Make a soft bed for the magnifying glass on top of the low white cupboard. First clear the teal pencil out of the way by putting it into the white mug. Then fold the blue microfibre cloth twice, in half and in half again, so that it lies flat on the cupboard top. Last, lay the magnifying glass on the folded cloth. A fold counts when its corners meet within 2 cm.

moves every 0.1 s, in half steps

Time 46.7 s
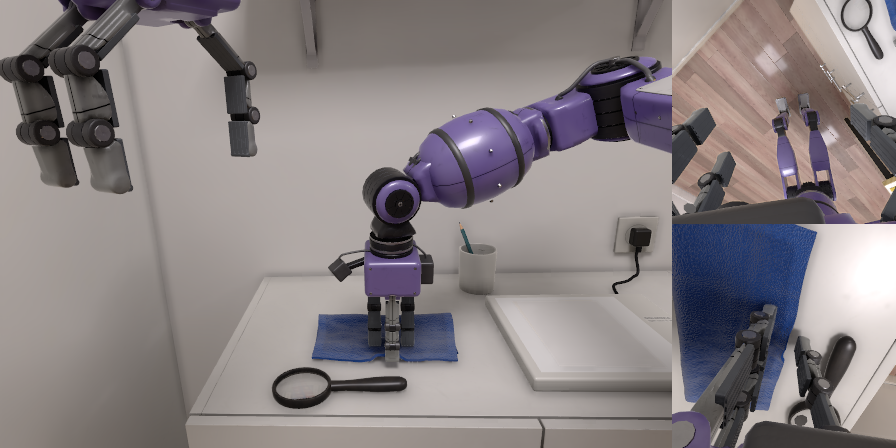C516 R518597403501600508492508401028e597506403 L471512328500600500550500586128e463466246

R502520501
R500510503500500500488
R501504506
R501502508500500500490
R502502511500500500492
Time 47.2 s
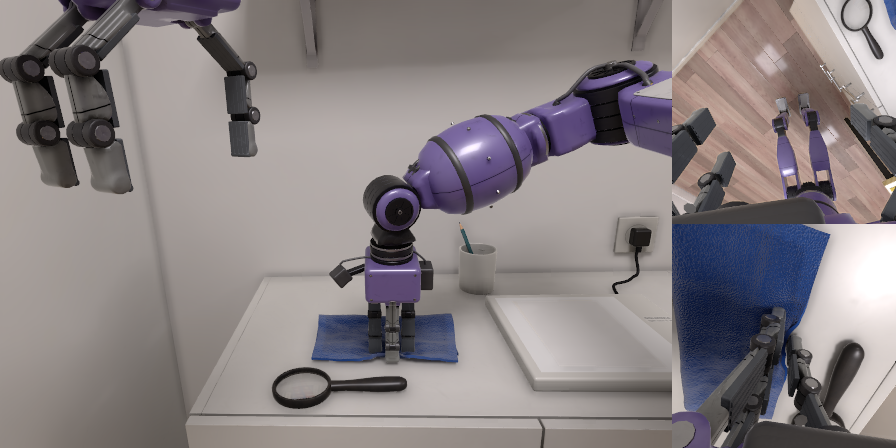C516 R518599405501600508492509401008e596508403 L471512328500600500550500586128e463466246

R500502510500500500495
R501502508
R500500507
R501498506
R500496503
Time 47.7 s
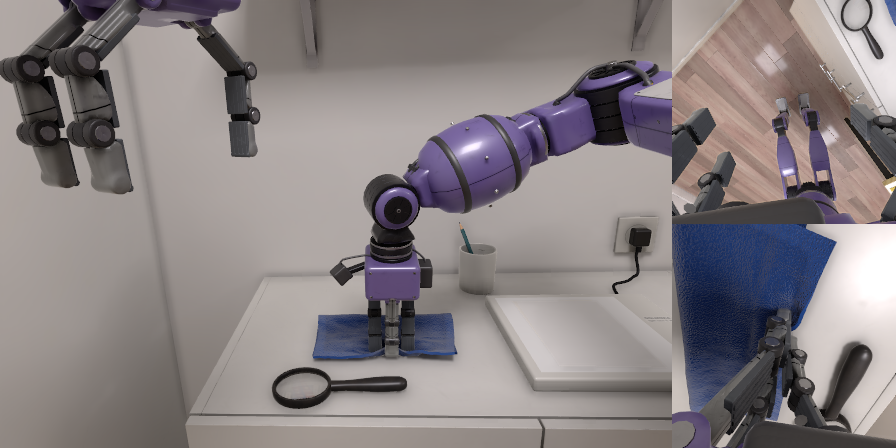C516 R519599407501600508492508401000e597508403 L471512328500600500550500586128e463466246

R500486500
R500476500502500501500
R499472504507500500500
R500472507516498499500
R502476511527498498500
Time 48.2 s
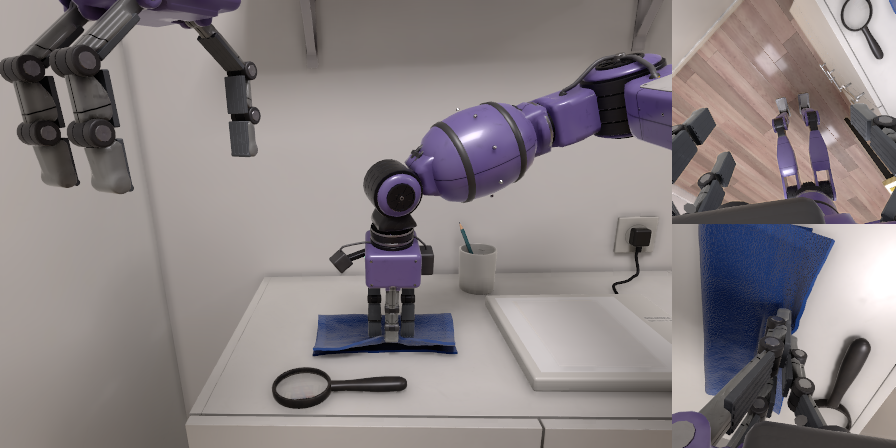C516 R519593408501598517493517402000e598505403 L471512328500600500550500586128e463466246

R501484516532498497500
R501498518534498498500
R502508521534498498500
R502512517527498498500
R502510511517498498500
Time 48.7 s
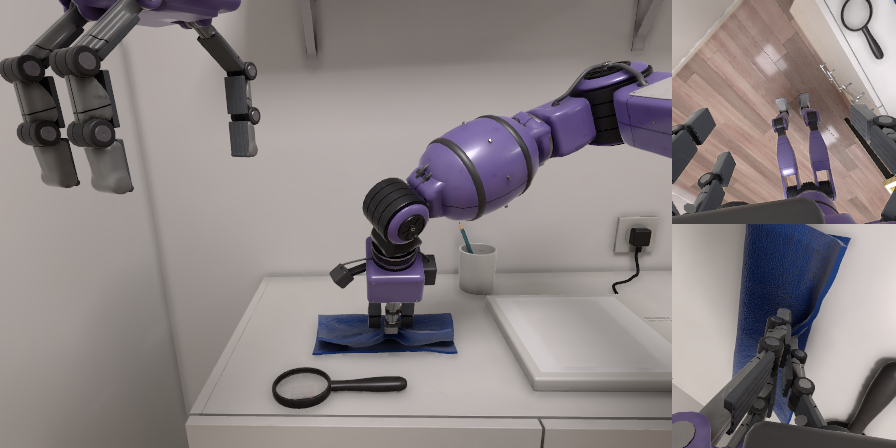C516 R519593413502589545496545411000e595508404 L471512328500600500550500586128e463466246

R501506506508498499500
hold
hold
hold
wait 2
R500490503497500500500
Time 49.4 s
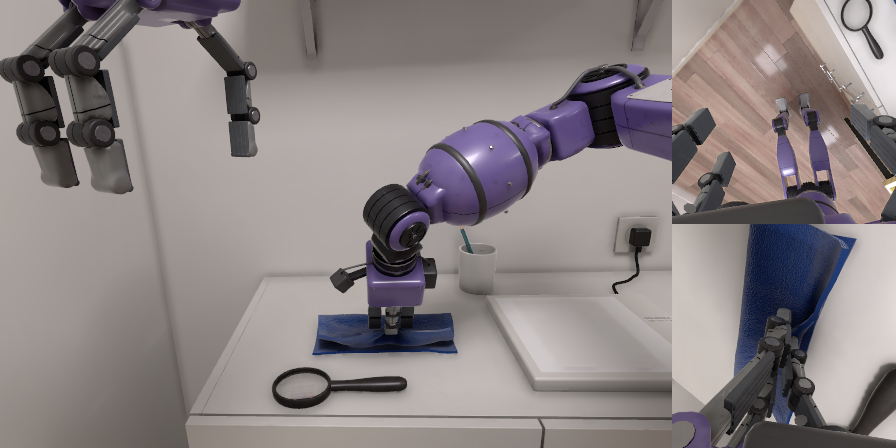C516 R519594413502588547496547412000e594508404 L471512328500600500550500586128e463466246

R501478506494500501500
R500464510492500501500
R502454514490500500500
R500450520492498501500
R500456523493498500500
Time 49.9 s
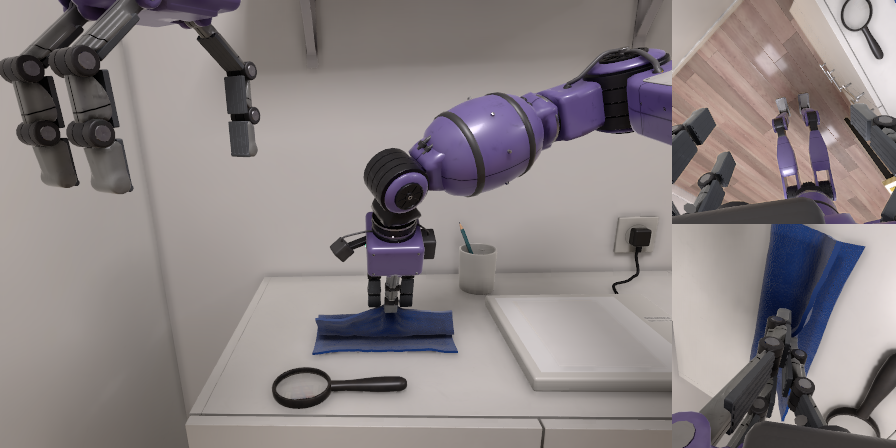C516 R519583417501592540497540408000e599503403 L471512328500600500550500586128e463466246

R502470524496498499500
R502488524
R500510513507500500500
R501526498517500500500
R500536487524500498500
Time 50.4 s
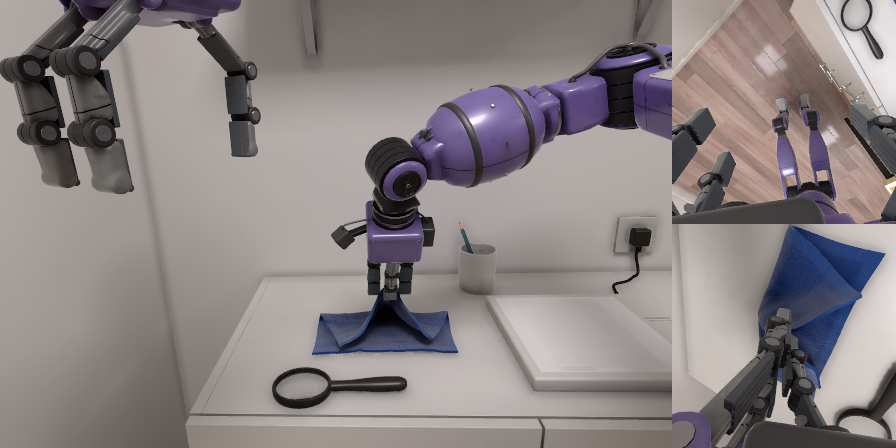C516 R520582421501590544498544410000e600503403 L471512328500600500550500586128e463466246

R500538480527500498500e466522505
R497538478527500500500e465524506
R497534478524500501500e469534504
R500534477521500498500
R500530480520500500500
